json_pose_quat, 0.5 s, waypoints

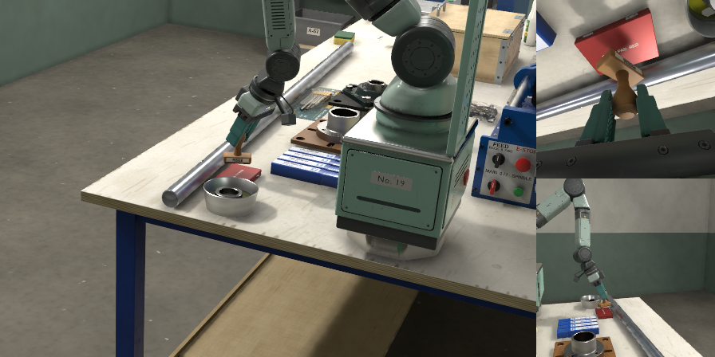R 401 -105 864, 45 -9 -89, 18 98 0, 29. Camera -327 1616 1543, 33 -86 -38, -92 -38 7
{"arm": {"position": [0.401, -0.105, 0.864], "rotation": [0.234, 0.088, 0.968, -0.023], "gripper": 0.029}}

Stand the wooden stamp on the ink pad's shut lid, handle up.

{"arm": {"position": [0.399, -0.105, 0.859], "rotation": [0.233, 0.088, 0.968, -0.023], "gripper": 0.000}}
